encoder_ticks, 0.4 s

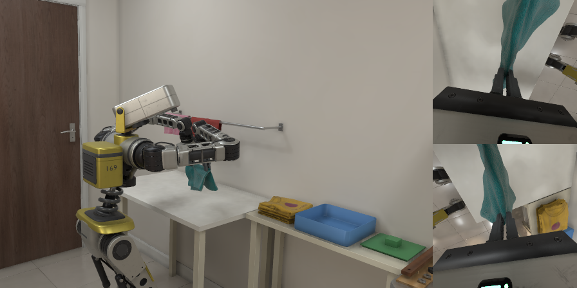R joints 96 28 -80 108 84 -98 -11, 436 -67 236, 25 0 -97, 97 0 25, 7. L joints 113 27 -100 107 95 -82 -11, 439 64 237, 26 0 -97, -97 1 -26, 8. Torso joints 398. Base. Camera -721 -1480 649, 64 75 -16, 76 -64 4
3139,2362,1135,3272,3006,934,1924,7,3331,2357,915,3264,3130,1112,1917,8,398,0,0,2048

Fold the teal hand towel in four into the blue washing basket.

3139,2363,1135,3273,3005,933,1925,5,3332,2355,915,3264,3129,1110,1919,4,398,-1,0,1970
